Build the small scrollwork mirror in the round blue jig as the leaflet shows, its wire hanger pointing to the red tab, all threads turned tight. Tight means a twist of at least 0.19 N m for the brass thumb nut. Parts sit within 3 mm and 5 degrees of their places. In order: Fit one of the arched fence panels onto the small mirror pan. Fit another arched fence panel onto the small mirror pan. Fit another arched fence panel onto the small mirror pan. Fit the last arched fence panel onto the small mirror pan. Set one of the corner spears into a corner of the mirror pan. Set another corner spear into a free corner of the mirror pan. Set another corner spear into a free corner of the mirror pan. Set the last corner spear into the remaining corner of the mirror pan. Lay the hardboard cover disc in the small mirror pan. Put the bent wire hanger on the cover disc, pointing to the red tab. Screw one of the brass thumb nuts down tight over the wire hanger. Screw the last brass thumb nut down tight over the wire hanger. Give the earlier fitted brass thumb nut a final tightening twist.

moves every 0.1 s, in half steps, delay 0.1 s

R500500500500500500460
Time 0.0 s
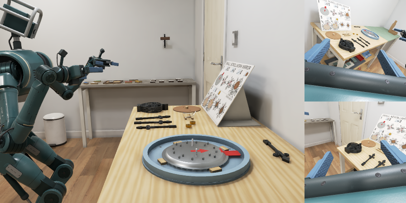C512 R432526533565507576574471439110e357586489 L431525679565507425426488434110e346573698

R508504495498504504460 L500504500502496502500
R519512487495510508460 L500510500506492504500
R532522478493518515464 L502518500513486509500
R542528469489524521500 L502526500515482513500
R540526469489524521500 L502530500517478515500
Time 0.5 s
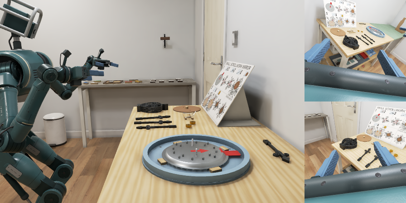C512 R438530529572518567569476432073e358583485 L431529679572517432433489427110e342572700

R530522478493520517500 L500532500517476515500
R525520482495516512500 L500532500517476517500
R523518484495514512500 L500532502515476519500
R521522484495518516500 L500532502513476519500
R521528482494524523500 L500532502513476519500
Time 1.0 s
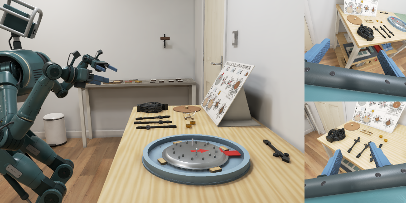C512 R446536523579532553560481422064e360578480 L431537679580538454453492412110e334569704

R519532485492526527500 L498532500514476521500
R517532487494526527500 L498530500512476521500
R511532487496526526500 L498530502512476521500
R507534489496526528500e528480494 L496530502510476521500e509476515
R501534490496526528500 L496530500510476523500e515476513
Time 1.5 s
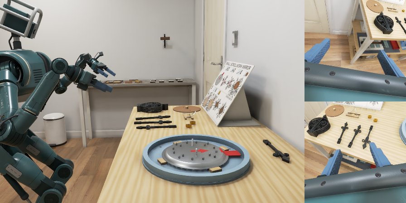C512 R450546520577557529541491409064e366572476 L431547679577560480478496403110e333562709

R497532492498524528500 L496530500508476524500
R491532493500522528500 L494530502506476522500
R489532493500522528500e522480492 L494530500506476522500
R493526492500520524500e517476489 L496524500505478520500
R501520492501514518500e511476487 L496518500503484516500
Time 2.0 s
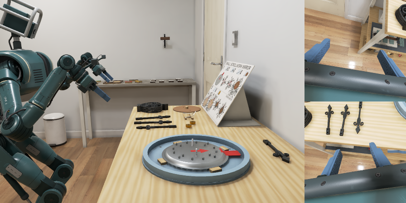C512 R448553518566574515524498403064e372566474 L430553679567574498499499400110e340557711

R504512494501508510500e507484491 L498510500501490510500
R502504498500504504500e504494496
R500500500 L500500500
hold
hold
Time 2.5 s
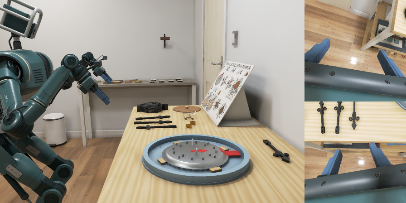C512 R448555517563577513520500402064e373564473 L429555680564577502503499400110e342556711

Re495484486
Re485456463
R500498500e480436451
Re478428451
Re479428457
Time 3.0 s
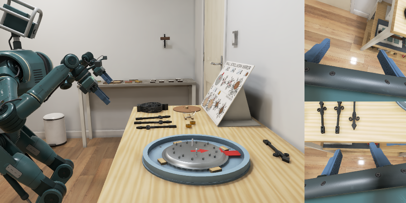C512 R449555517563577512520499402064e369552464 L429555679564577502503499400110e342556711

Re481430465
Re484436473
R502498500e486442479
Re489452485
Re491460489
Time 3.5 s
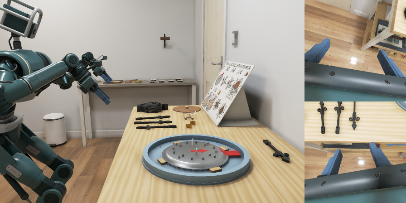C512 R449555517563577513520500402064e366536457 L429555679564577502503500400110e342556711

Re491464491
Re491466491
hold
Re496478494
L500500500
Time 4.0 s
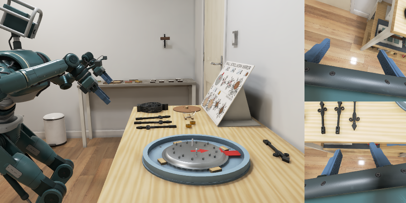C512 R449555517563577513520500402064e364528456 L429555679564577502503500400110e342556711

Re494480496 Le498500500
hold
Re494480496
Re494482498
Re494482498
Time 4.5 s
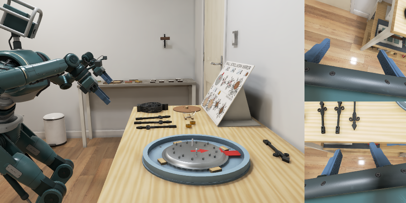C512 R449555517563577513520500402064e364525455 L429555679564577502503499400110e342556711

Re494482498
Re494482498
Re494482498
Re494482498
Re494482498
Re494482498
Re494482498
Re494482498
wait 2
R505504520
R511506543502502498500
R519510569502504498500
R524514585500506498500
R527514592500506496500
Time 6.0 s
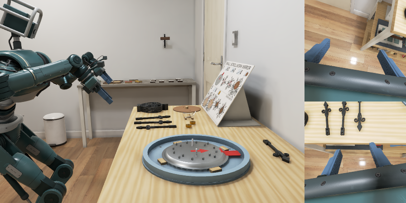C512 R452556528564576512519500402064e378531462 L429555679564577502503500400110e342556711

R527514592502506496500
R527514592502506496500
R527514596500506498500e578516577
R525514594500506498500e570514583
R525512594500506496500e562516588
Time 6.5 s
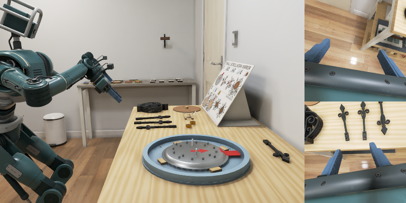C512 R459560553567574508513500401064e400537482 L429555679564577502503500400110e342556711

R525514592500506496500
R527514594502506496500
R527514592502506496500
R527514592500506496500
R527512592500506496500
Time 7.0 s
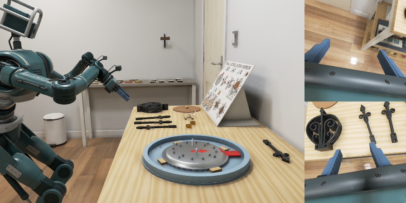C512 R467564579569572505507500400064e412541508 L429555679564577502503500400110e342556711

R525514594502506496500
R525514592502504496500
R524514586500504498500e508484588
R519510569500504498500e507470572
R514506551e502480550
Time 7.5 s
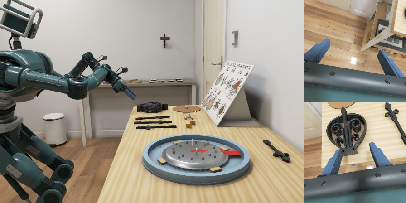C512 R473568604571570500501500400064e415538533 L429555679564577502503500400110e342556711

R508502524502502498500e500492524
Re500496506
R502500500
hold
R502504500
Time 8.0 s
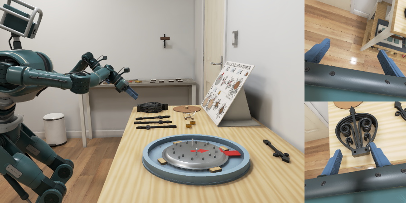C512 R475568608572569500500500400064e415537536 L429555679564577502503500400110e342556711

R510520493500498500500
R517540487e499508488
R517546489e499504490
R514540493e500504496
R506526498
